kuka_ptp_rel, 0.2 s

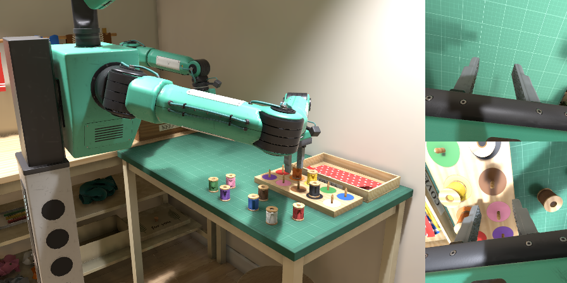R joints 74 55 -81 99 -100 88 -52, 591 -324 898, 0 -1 -100, -99 -11 0, 47. L joints 94 45 -98 112 -88 75 -16, 536 156 960, 2 -15 -99, -99 -12 0, 50. Torso joints 633. Base. Camera -277 -1254 1395, 49 81 -31, 85 -52 -2

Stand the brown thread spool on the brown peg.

R: PTP_REL {A1 -1.19, A2 2.47, A3 -0.03, A4 6.02, A5 -0.64, A6 -0.31, A7 3.59}
